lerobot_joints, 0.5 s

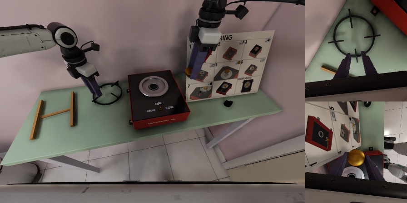R joints 118 27 -113 79 -64 86 -40, 527 -165 180, 0 0 -100, -100 7 0, 56. L joints 102 46 -109 88 98 -80 7, 517 278 62, 1 1 -100, -55 -84 -1, 36. Torso joints 303. Base. Head 0 52. Camera 145 0 465, 61 0 -79, 0 -100 0
{"right_j1.pos": 117.6, "right_j2.pos": 27.2, "right_j3.pos": -113.5, "right_j4.pos": 78.9, "right_j5.pos": -64.0, "right_j6.pos": 85.8, "right_j7.pos": -40.3, "right_grip.pos": 44, "left_j1.pos": 102.0, "left_j2.pos": 45.9, "left_j3.pos": -109.0, "left_j4.pos": 88.0, "left_j5.pos": 98.2, "left_j6.pos": -80.0, "left_j7.pos": 6.7, "left_grip.pos": 28, "t1.pos": 303.2, "forward.pos": 0.0, "left.pos": 0.0, "turn_left.pos": 0.0, "pan.pos": -0.1, "tilt.pos": 52.1}

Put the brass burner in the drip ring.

{"right_j1.pos": 112.7, "right_j2.pos": 10.2, "right_j3.pos": -112.5, "right_j4.pos": 68.6, "right_j5.pos": -62.2, "right_j6.pos": 82.4, "right_j7.pos": -33.9, "right_grip.pos": 36, "left_j1.pos": 101.9, "left_j2.pos": 45.9, "left_j3.pos": -109.0, "left_j4.pos": 88.0, "left_j5.pos": 98.2, "left_j6.pos": -79.9, "left_j7.pos": 6.7, "left_grip.pos": 28, "t1.pos": 303.9, "forward.pos": 0.0, "left.pos": 0.0, "turn_left.pos": 0.0, "pan.pos": -0.1, "tilt.pos": 52.1}
